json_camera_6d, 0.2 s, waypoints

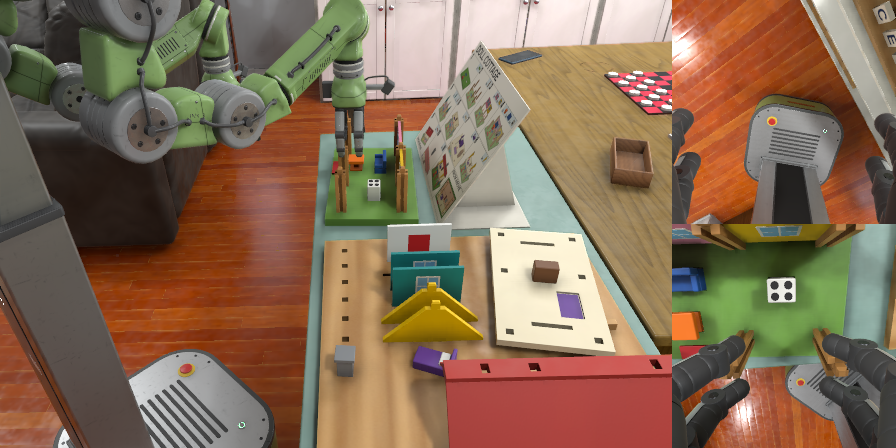R 32 -173 1166, 5 82 57, -7 57 -82, 55, tips 19 -35 147, 18 36 147, -18 36 147, -18 -36 147. L -256 -219 1303, 4 82 57, 82 30 -49, 126, tips 18 74 147, 18 -74 147, -18 -74 147, -18 74 147. Base. Camera 679, -4 -82 -57
{"right": {"position": [0.032, -0.173, 1.166], "rotation": [0.997, -0.001, -0.083, -0.068, 0.574, -0.816], "gripper": 0.055, "thumb": [0.019, -0.035, 0.147], "index": [0.018, 0.036, 0.147], "middle": [-0.018, 0.036, 0.147], "ring": [-0.018, -0.036, 0.147]}, "left": {"position": [-0.256, -0.219, 1.303], "rotation": [0.575, -0.485, 0.658, 0.817, 0.297, -0.495], "gripper": 0.126, "thumb": [0.018, 0.074, 0.147], "index": [0.018, -0.074, 0.147], "middle": [-0.018, -0.074, 0.147], "ring": [-0.018, 0.074, 0.147]}, "base": [0.000, 0.000, 0.000]}

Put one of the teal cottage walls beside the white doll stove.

{"right": {"position": [0.037, -0.166, 1.156], "rotation": [0.997, 0.011, -0.075, -0.068, 0.575, -0.816], "gripper": 0.040, "thumb": [0.019, -0.025, 0.147], "index": [0.018, 0.026, 0.147], "middle": [-0.018, 0.026, 0.147], "ring": [-0.018, -0.026, 0.147]}, "left": {"position": [-0.255, -0.219, 1.303], "rotation": [0.576, -0.485, 0.659, 0.817, 0.298, -0.494], "gripper": 0.126, "thumb": [0.018, 0.074, 0.147], "index": [0.018, -0.074, 0.147], "middle": [-0.018, -0.074, 0.147], "ring": [-0.018, 0.074, 0.147]}, "base": [0.000, 0.000, 0.000]}
